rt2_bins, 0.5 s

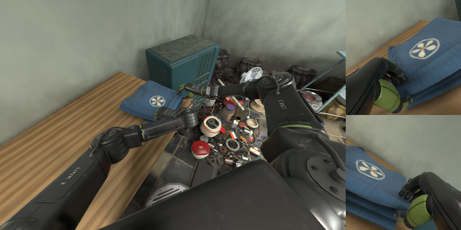R 618 -279 69, 39 46 -80, 63 51 59, 30, tips 15 25 124, 21 70 126, 4 70 126, -13 66 122, -28 70 109. L 483 -120 66, 31 9 -95, -75 -59 -30, 29, tips 15 -25 124, 21 -70 125, 4 -69 125, -13 -69 122, -28 -70 109. Base. Head -20 52. Camera 95 -30 595, 58 -21 -79, -34 -94 0

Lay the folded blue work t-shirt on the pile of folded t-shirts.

0 124 125 130 130 127 128 171 130 131 128 128 127 128 129 127 128 128 129 128 128 129 128 125 124 130 126 130 128 189 128 117 126 128 131 128 127 130 128 128 131 128 128 130 128 128 128 128 128 128
